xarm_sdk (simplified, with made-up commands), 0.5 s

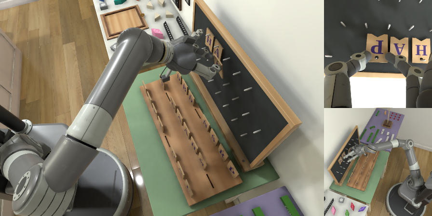R 749 239 337, 79 27 -55, -32 95 0, 29, tips 0 -27 176, 30 117 163, 0 26 178, -30 120 161. Base. Camera 630 -249 851, -7 53 -85, 100 0 -8
arm.set_servo_cartesian([749.5, 239.1, 337.2, 179.8, 56.8, -161.4])
arm.set_gripper_position(164)
arm.move_thumb(0.0, -26.8, 176.0)
arm.move_index(30.3, 117.3, 163.4)
arm.move_middle(0.0, 26.0, 178.2)
arm.move_ring(-30.3, 120.1, 161.1)
base.move(0.0, 0.0, 0.0)

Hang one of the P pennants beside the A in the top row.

arm.set_servo_cartesian([772.2, 245.8, 337.9, 180.2, 57.2, -161.1])
arm.set_gripper_position(146)
arm.move_thumb(0.0, -25.4, 175.8)
arm.move_index(30.3, 121.0, 160.2)
arm.move_middle(0.0, 24.3, 177.7)
arm.move_ring(-30.3, 120.4, 161.1)
